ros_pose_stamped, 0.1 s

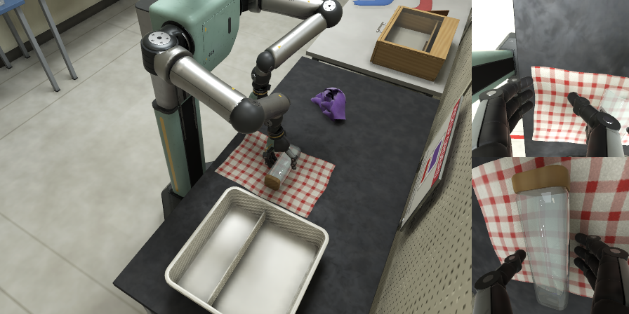R 455 -48 48, 29 -1 -96, -96 1 -29, 80, tips 0 -50 145, 23 48 147, 0 47 147, -23 48 147. L 271 79 106, 1 0 -100, 100 -1 1, 56, tips 0 38 145, 23 -36 147, 0 -36 147, -23 -36 147. Base. Camera 757 -920 1147, -33 56 -76, 86 52 0
right_pose: {position: {x: 0.4554, y: -0.0481, z: 0.0483}, orientation: {x: -0.695, y: 0.704, z: -0.108, w: 0.100}}
right_gripper: {position: 0.0797}
right_thumb: {thumb_x: 0.0000, thumb_y: -0.0500, thumb_z: 0.1451}
right_index: {index_x: 0.0230, index_y: 0.0476, index_z: 0.1470}
right_middle: {middle_x: 0.0000, middle_y: 0.0474, middle_z: 0.1469}
right_ring: {ring_x: -0.0230, ring_y: 0.0475, ring_z: 0.1471}
left_pose: {position: {x: 0.2713, y: 0.0789, z: 0.1055}, orientation: {x: 0.712, y: 0.703, z: 0.003, w: 0.001}}
left_gripper: {position: 0.0563}
left_thumb: {thumb_x: 0.0000, thumb_y: 0.0378, thumb_z: 0.1448}
left_index: {index_x: 0.0230, index_y: -0.0362, index_z: 0.1467}
left_middle: {middle_x: 0.0000, middle_y: -0.0362, middle_z: 0.1467}
left_ring: {ring_x: -0.0230, ring_y: -0.0362, ring_z: 0.1467}
base: {forward: 0.0000, left: 0.0000, turn_left: 0.000}

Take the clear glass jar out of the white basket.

right_pose: {position: {x: 0.4553, y: -0.0480, z: 0.0483}, orientation: {x: -0.695, y: 0.704, z: -0.108, w: 0.100}}
right_gripper: {position: 0.0823}
right_thumb: {thumb_x: 0.0000, thumb_y: -0.0507, thumb_z: 0.1451}
right_index: {index_x: 0.0230, index_y: 0.0494, index_z: 0.1469}
right_middle: {middle_x: 0.0000, middle_y: 0.0492, middle_z: 0.1468}
right_ring: {ring_x: -0.0230, ring_y: 0.0492, ring_z: 0.1470}
left_pose: {position: {x: 0.2713, y: 0.0789, z: 0.1056}, orientation: {x: 0.712, y: 0.703, z: 0.003, w: 0.001}}
left_gripper: {position: 0.0558}
left_thumb: {thumb_x: 0.0000, thumb_y: 0.0381, thumb_z: 0.1452}
left_index: {index_x: 0.0230, index_y: -0.0364, index_z: 0.1467}
left_middle: {middle_x: 0.0000, middle_y: -0.0364, middle_z: 0.1467}
left_ring: {ring_x: -0.0230, ring_y: -0.0363, ring_z: 0.1467}
base: {forward: 0.0000, left: 0.0001, turn_left: 0.000}
